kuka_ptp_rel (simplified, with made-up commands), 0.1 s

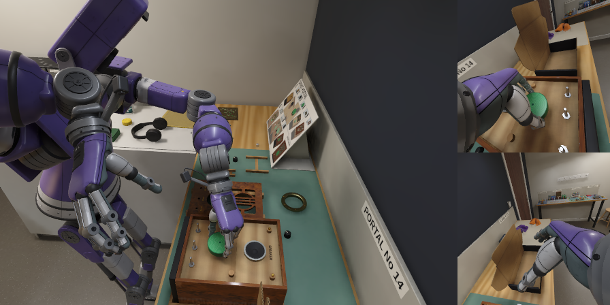R joints 42 140 -5 141 -96 78 -26, 325 -405 1324, 65 -12 -75, -14 -99 4, 96, tips 15 -12 123, 21 106 124, 4 106 125, -13 107 122. L joints 95 -3 -90 77 70 -48 36, 434 -257 1045, -14 -18 -97, -60 80 -6, 40, tips 13 -7 125, 15 -79 125, 6 -45 63, -10 -43 56. Torso joints 512. Base. Camera 474 -675 1641, -4 81 -58, 100 6 2

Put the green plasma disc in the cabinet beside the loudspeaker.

L: PTP_REL {A1 -0.28, A2 -0.03, A3 0.12, A4 -0.35, A5 0.51, A6 0.10, A7 -0.47}
L: GRIP(25.8)
